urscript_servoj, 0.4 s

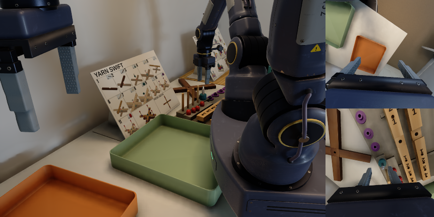R joints 71 20 1 105 -12 36 -98, 187 -576 130, 0 0 -100, -59 80 0, 47. L joints 3 8 0 87 -20 84 -1, 419 324 404, 0 0 -100, 0 100 0, 110. Torso joints 594. Base. Camera 226 628 540, 12 -90 -42, -99 -12 -3
servoj([1.2394, 0.3512, 0.0192, 1.8403, -0.2094, 0.6267, -1.7101]) # right
rq_move(145) # right
servoj([0.0562, 0.1412, 0.0043, 1.5147, -0.3515, 1.4741, -0.0194]) # left
rq_move(0) # left
set_torso([0.594])
set_base([0.000, 0.000, 0.0000])

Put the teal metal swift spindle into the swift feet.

servoj([1.2733, 0.4145, 0.0531, 1.8818, -0.2580, 0.5325, -1.8778]) # right
set_base([0.000, 0.000, 0.0002])
